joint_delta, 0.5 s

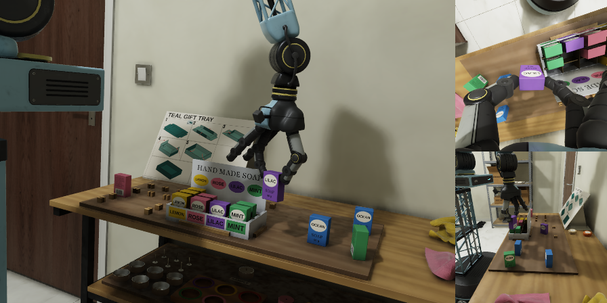R joints 28 39 -8 117 17 26 -127, 535 -316 965, 1 3 -100, 21 98 3, 44, tips 0 -34 176, 30 125 156, 0 33 180, -30 123 159. Torso joints 641. Base. Camera -335 -731 1155, 83 53 -15, 55 -83 8

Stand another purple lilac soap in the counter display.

R422476546580457442459485t500505499i500500500m500494498r500502498 B500500500
